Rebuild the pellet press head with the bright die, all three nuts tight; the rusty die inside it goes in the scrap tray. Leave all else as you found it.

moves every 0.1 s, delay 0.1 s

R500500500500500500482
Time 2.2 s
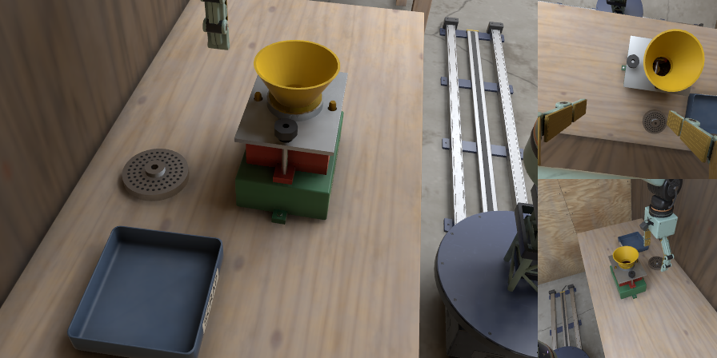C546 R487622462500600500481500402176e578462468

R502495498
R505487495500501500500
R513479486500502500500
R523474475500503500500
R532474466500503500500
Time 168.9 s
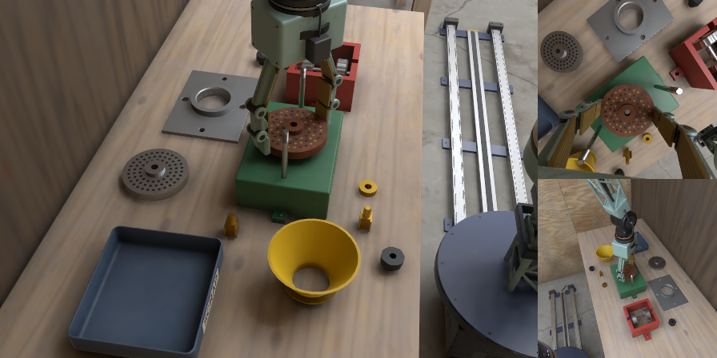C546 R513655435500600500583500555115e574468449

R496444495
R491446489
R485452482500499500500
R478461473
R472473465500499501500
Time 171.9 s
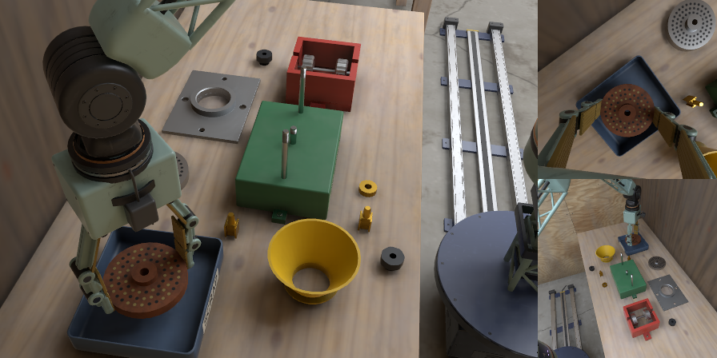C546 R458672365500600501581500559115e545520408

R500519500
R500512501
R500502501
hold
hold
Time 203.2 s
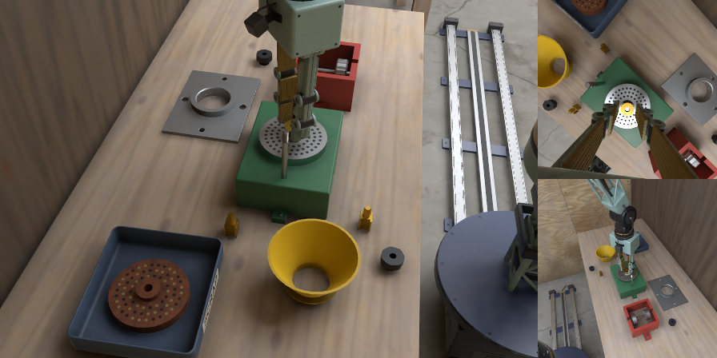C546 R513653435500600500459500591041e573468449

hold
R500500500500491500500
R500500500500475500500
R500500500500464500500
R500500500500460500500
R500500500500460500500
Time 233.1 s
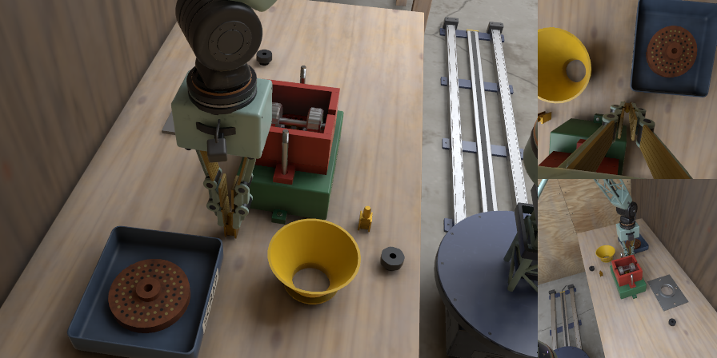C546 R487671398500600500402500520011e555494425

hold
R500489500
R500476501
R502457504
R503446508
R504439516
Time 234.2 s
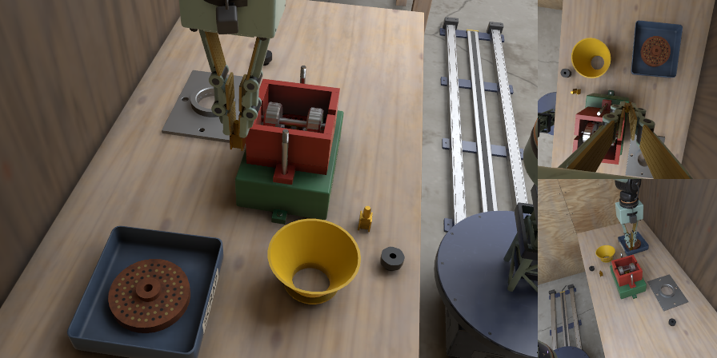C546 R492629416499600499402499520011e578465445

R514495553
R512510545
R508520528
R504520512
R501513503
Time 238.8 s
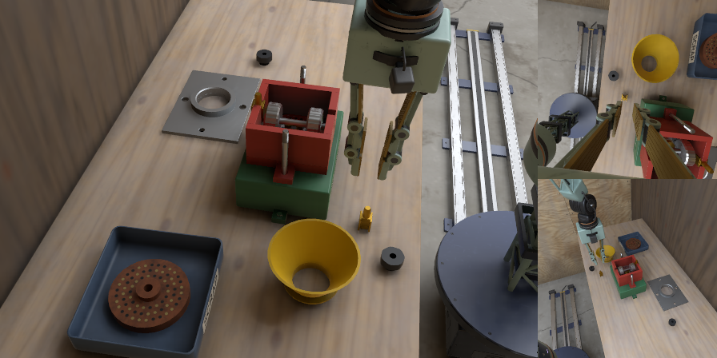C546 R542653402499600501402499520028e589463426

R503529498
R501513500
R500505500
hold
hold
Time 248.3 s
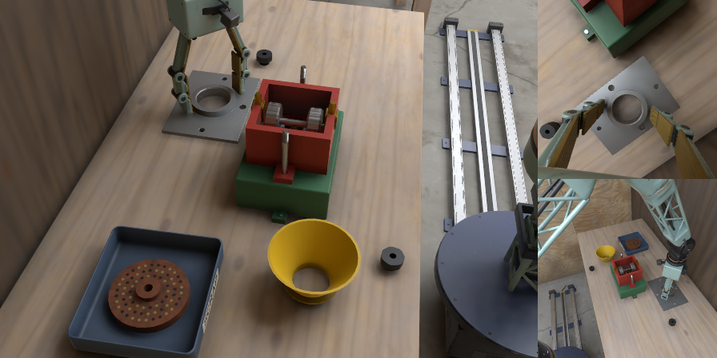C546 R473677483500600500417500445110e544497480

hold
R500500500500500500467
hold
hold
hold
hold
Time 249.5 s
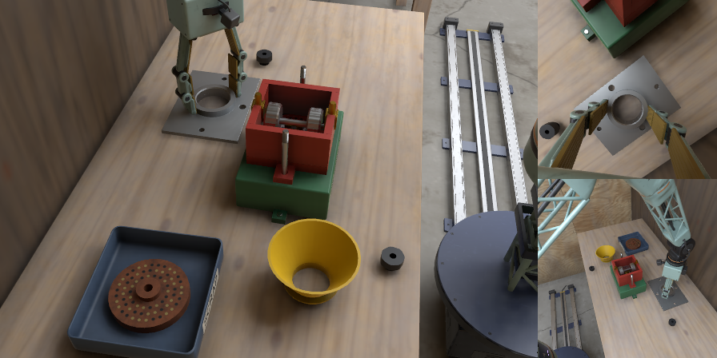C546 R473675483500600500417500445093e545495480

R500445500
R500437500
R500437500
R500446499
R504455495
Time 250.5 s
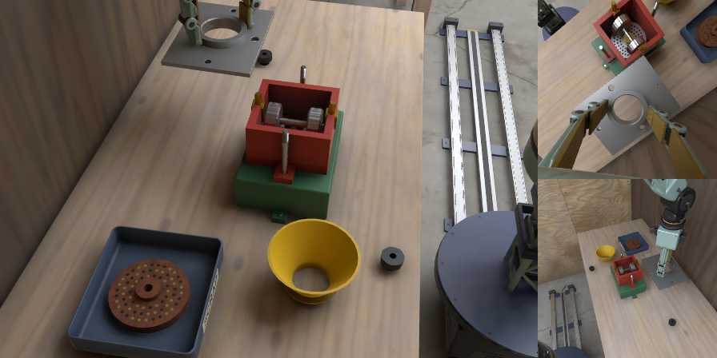C546 R485629469498600500416499445093e576464469

R540490453
R539494452
R538498453
R535504458
R530509464
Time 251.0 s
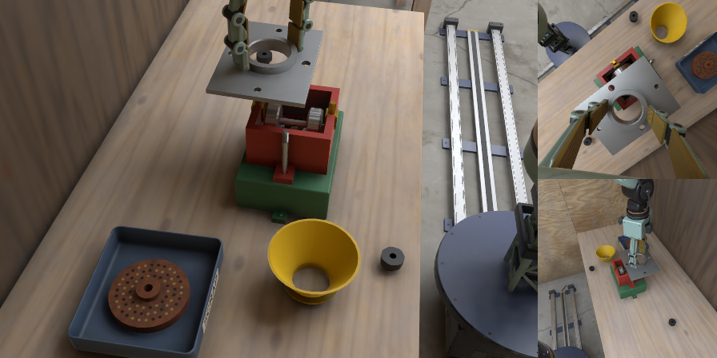C546 R506626443498600501416499445093e588456456

R518513477
R507513490
R501508499
hold
hold
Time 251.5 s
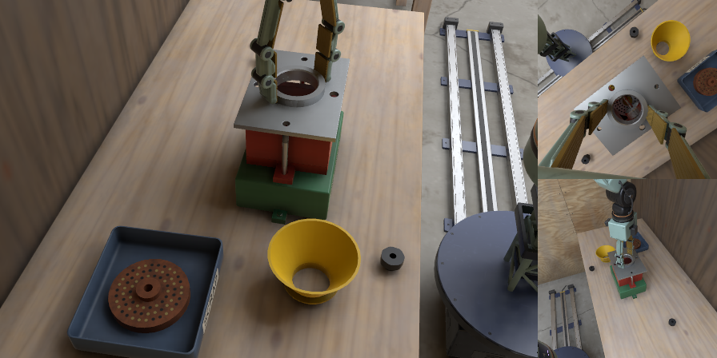C546 R513633435501600500417500445093e587457453

R500498500
R500499500
R500502500
R501506500500499500500
R501509500
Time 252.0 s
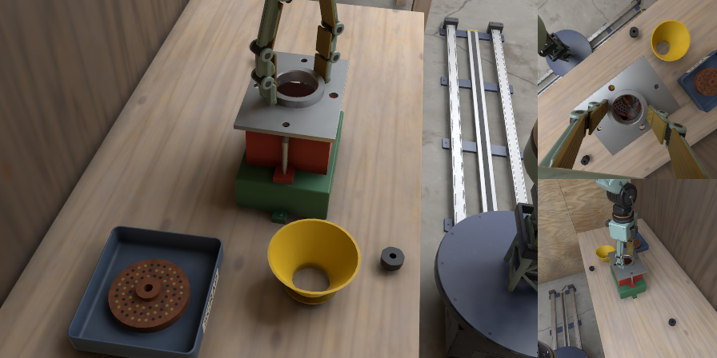C546 R513634435500600500417500445093e586458452

R501511500
R500510500
R500509500
R500504500
hold
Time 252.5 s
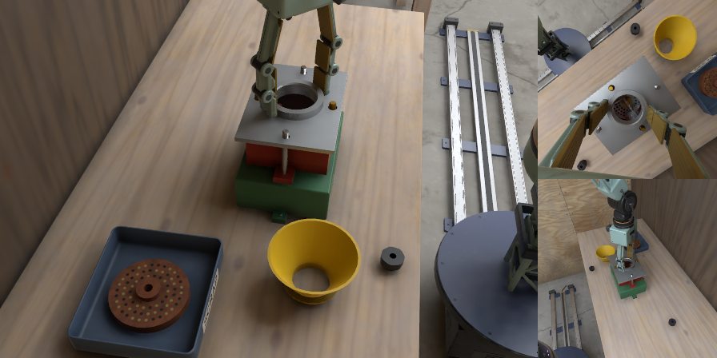C546 R513640435500600500417500444093e582461451

hold
hold
R500502500500500500512
hold
hold
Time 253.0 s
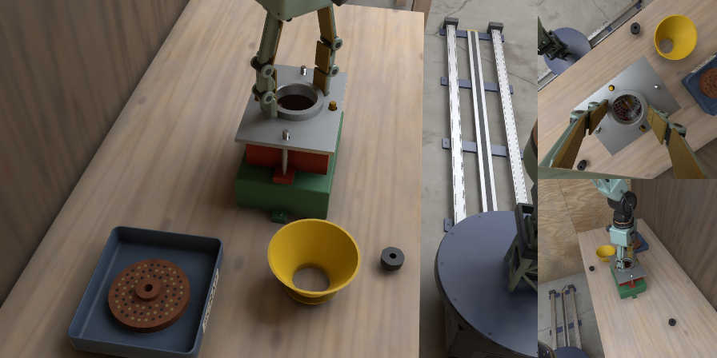C546 R513640435500600500417500444094e582461451

hold
hold
hold
R500491500
R500483502
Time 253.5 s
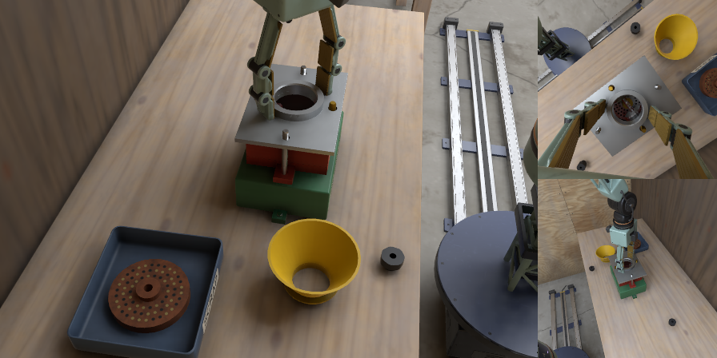C546 R513639435500600500417500444106e583460452

R499480509500497500500
R497485518500493500460
R496490531500483500460
R495493540500473500460
R493498545500469500460
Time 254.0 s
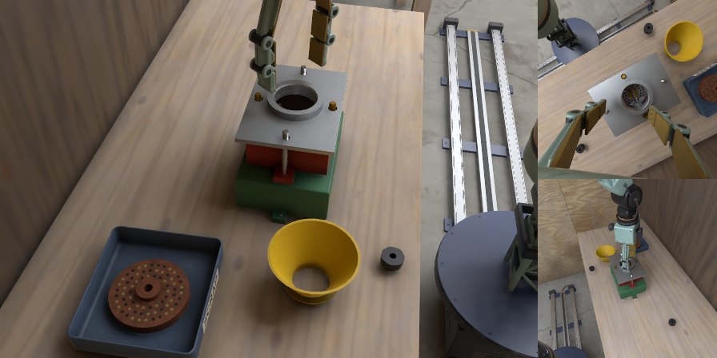C546 R511631448500600499434499425090e587456460

R493501545501468500462
R494503544502468500500
R494504543502468500500
R494506543502468500500
R494508543501468500500
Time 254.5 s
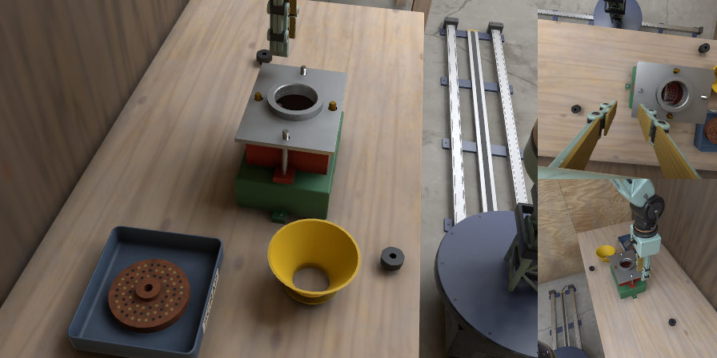C546 R508633472500600499489499401052e584458473

R493509543501468501500
R493510544502468501500
R494512544502467501500
R494515543502467501500
R494517543502467501500
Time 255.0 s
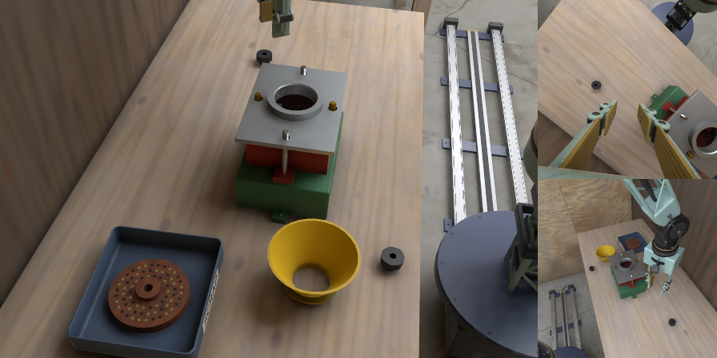C546 R504639496500600498549499413052e578463487

R494519541502467500500
R494522540502467500500
R495527538501466501500
R494532535501465501500
R495537529502466501500
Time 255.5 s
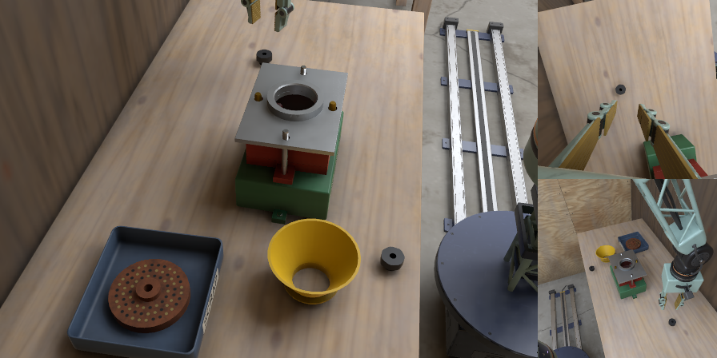C546 R501652517501600498592498461052e568473501

R497539521502471501500
R499532512502481502500
R499523505501491501500
R500511500501497501500
hold
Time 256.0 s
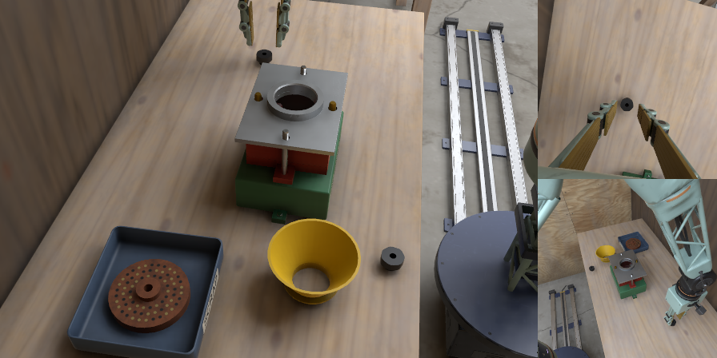C546 R500667524501600499600499491052e560482507

hold
hold
R500507500
R500514500
R500521500
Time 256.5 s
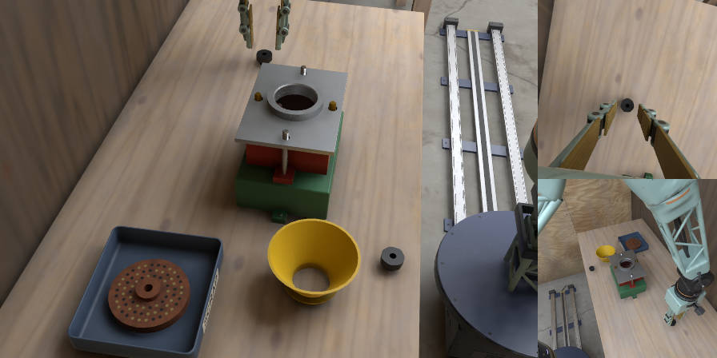C546 R500670523500600500600500491052e559484507

R500522499
R500517500
R500512500
hold
hold
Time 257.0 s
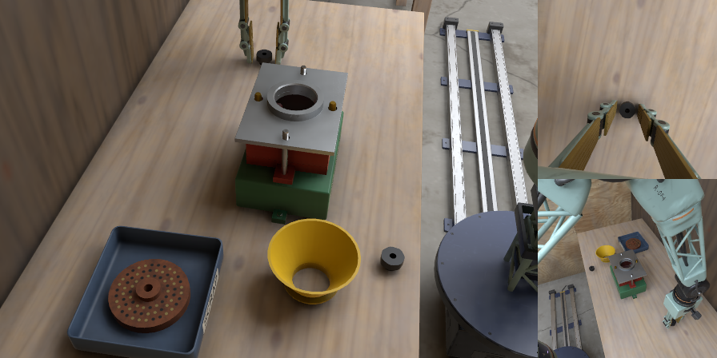C546 R500678523500600500600500491052e554490508

hold
R500500500500500500468
hold
hold
hold
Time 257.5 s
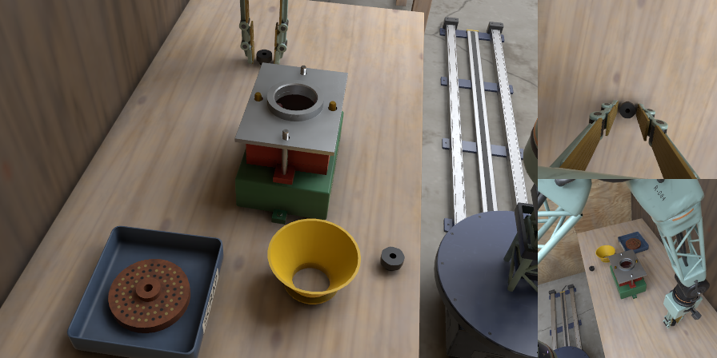C546 R500678523500600500600500491035e554489508

hold
hold
hold
hold
R501489498500499500500
R502477494500496500500
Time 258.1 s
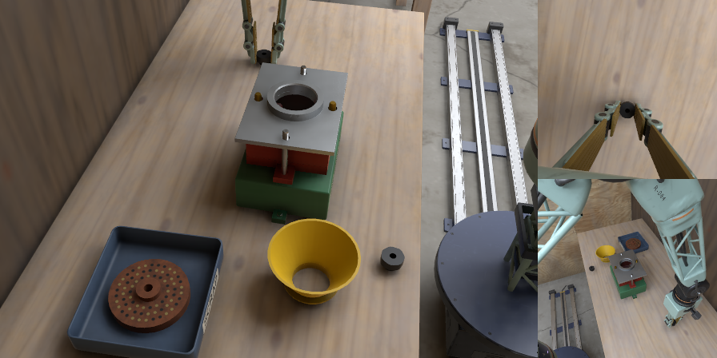C546 R500676523500600500600500491033e555488508

R505464481500484500500
R508458467500473500500
R511455456501467499500
R513457452500464499500
R513460449499463498500
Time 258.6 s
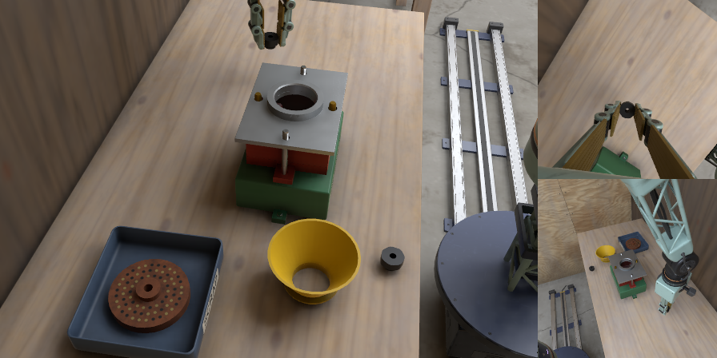C546 R505654505498600502592501540033e569470492

R513461447499463498500
R513464446499463498500
R514466445498463498500
R515468443498463498500
R514473443498465498500
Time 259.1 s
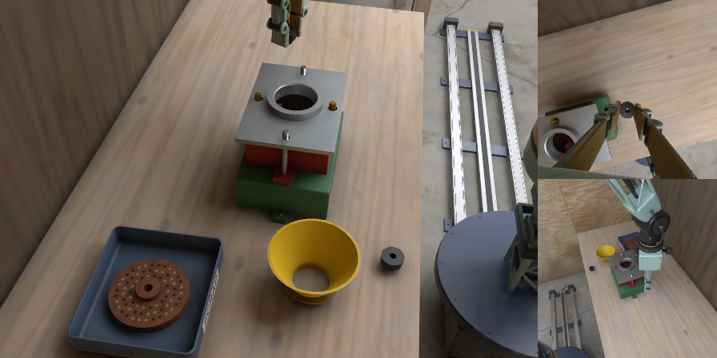C546 R512634476498600502545499589033e586456474

R512482447498470498500
R511492456498476498500
R506505474498486499500
R503513488498495499500
R500511497
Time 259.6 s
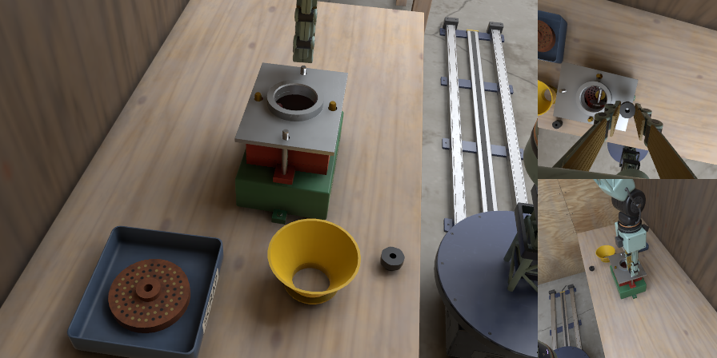C546 R517632457499600501510499600033e590454464

hold
hold
R500501500
hold
R501503500
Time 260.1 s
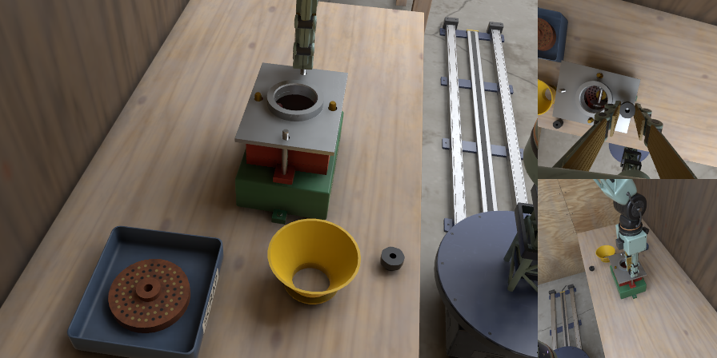C546 R517633457500600500510500600033e589455464

R501505500
R500507499
R500507499
R500507500
R500506500
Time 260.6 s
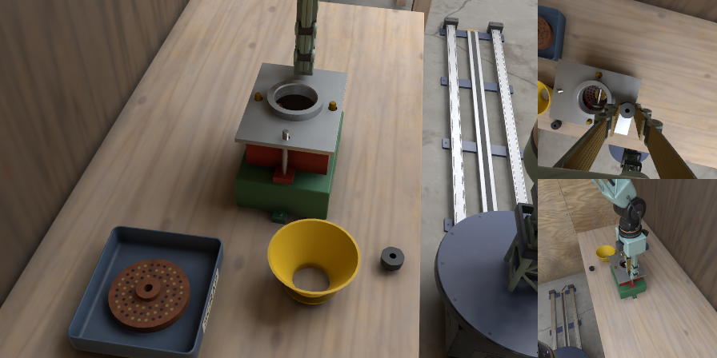C546 R517637457500600501510499600034e586456464

R500504500
hold
hold
R499504500500517500500
R499503500499535500500
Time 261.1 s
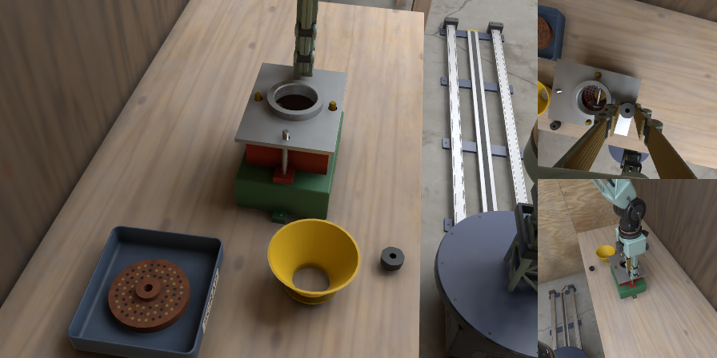C546 R517637457500600500520500598033e586456464

R499503500500541500500
R499503500500540500500
R499503500500540501500
R499503500500540500500
R499503501500540500500
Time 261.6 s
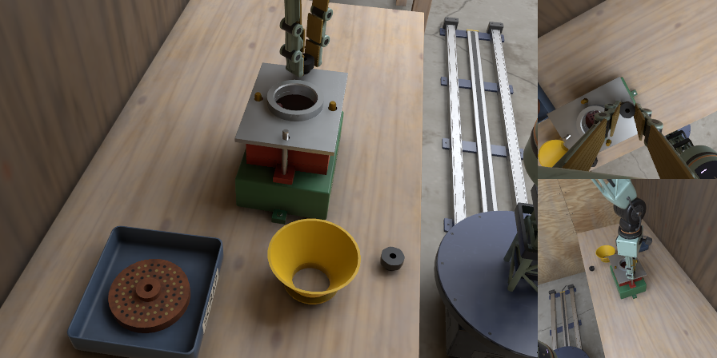C546 R517637457500600500582500557033e586457464

R499503501500540501500
R499503501500540500500
R499503501500540500500
R500503501500540501500
R500503501500540500500
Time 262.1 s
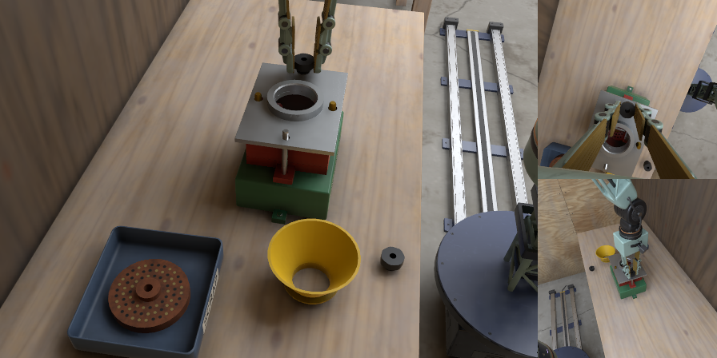C546 R517637457500600500599500486033e586456464

R500503501500540500500
R500503501501540500500
R500503501500540500500
R500503501500540500500
R500503501500540500500
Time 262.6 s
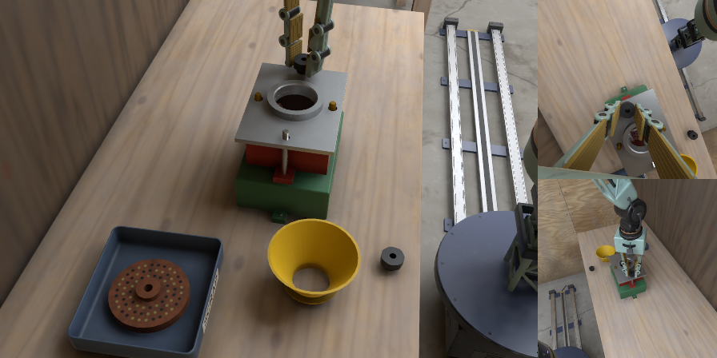C546 R517637457500600500562500421033e586457464

R500503500500539500500
R500503500500540500500
R500503500500540500500
R500502500500539500500
R500502500500540499500
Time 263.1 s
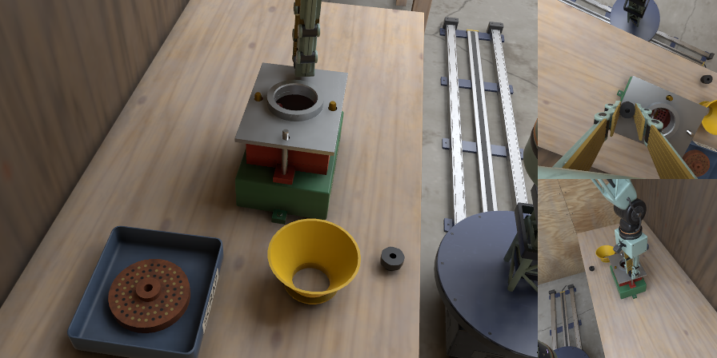C546 R517637457500600500492500400033e586456464

R500502500500540500500
R500502500500540500500
R500502500500540500500
R500502500500540500500
R500502500500540500500
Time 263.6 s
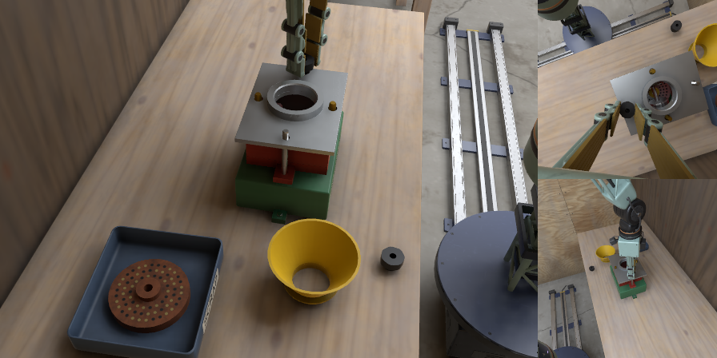C546 R517637457499600500426500433033e586456464

R500502500499540500500
R500502500499540500500
R500502500500540500500
R500502499500540500500
R500502500499540500500
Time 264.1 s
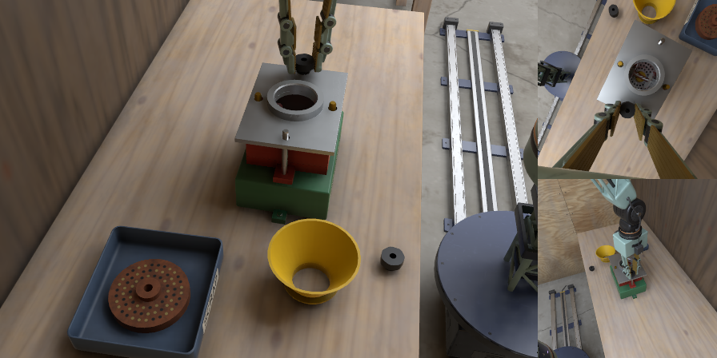C546 R517637457500600500400500502033e586457464

R500502500499539500500
R500502500500540500500
R500502499500540500500
R499502500499540500500
R499502500499540500500
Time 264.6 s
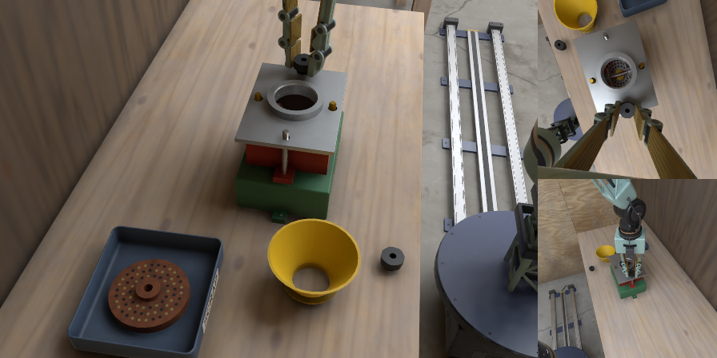C546 R517637457500600500429500570033e586457464

R499502500500540500500
R499502500500536500500
R499502500500521500500
R499502500500507500500
hold
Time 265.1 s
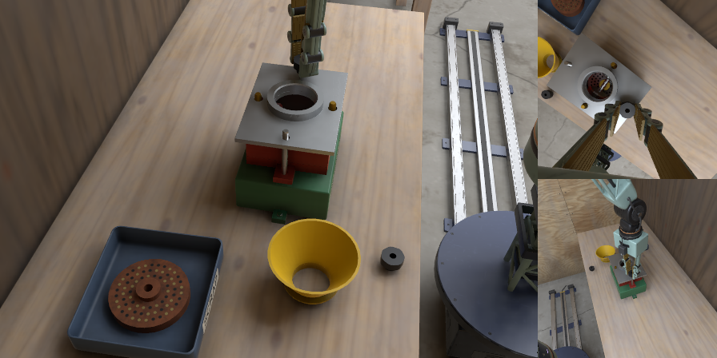C546 R517637457500600500470500595033e586457464

hold
R499502500500500500511
hold
hold
hold
hold
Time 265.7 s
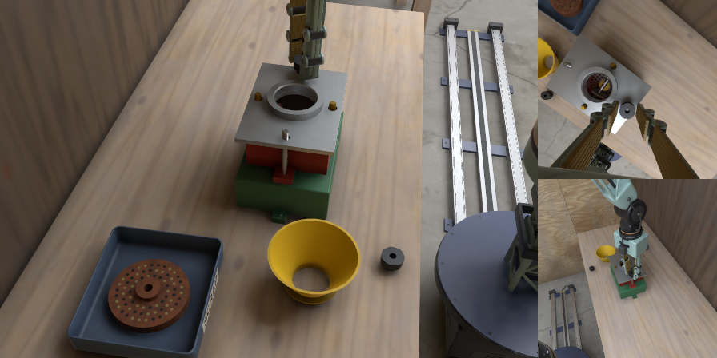C546 R517638457500600500470500595045e585457464

hold
R500500500500496500500
R500500500500482500500
R500500500500468500500
R500500500500461500500
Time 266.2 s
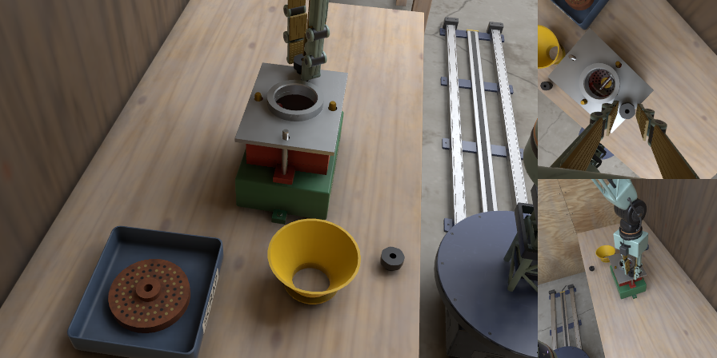C546 R517637457500600500447500585045e586457464

R500500500500460500500
R500500500499461500500
R500500500499461500500
R500500500500461500500
R500499500500461500500
